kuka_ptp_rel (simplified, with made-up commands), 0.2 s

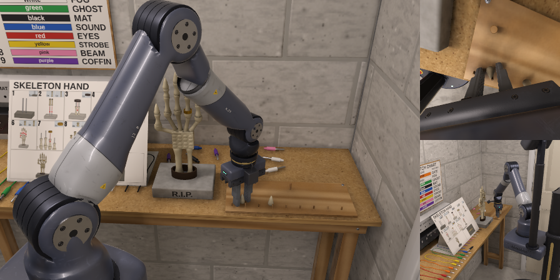R joints 29 49 87 0 44 -79, 468 -225 20, 0 0 -100, 77 -64 0, 25. Torso joints 508. Base. Camera -329 -404 674, 82 28 -50, 31 -95 -1

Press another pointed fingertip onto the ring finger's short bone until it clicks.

PTP_REL {A1 0.03, A2 -0.30, A3 0.62, A4 0.33, A5 -0.89, A6 -0.27}
GRIP(0.0)
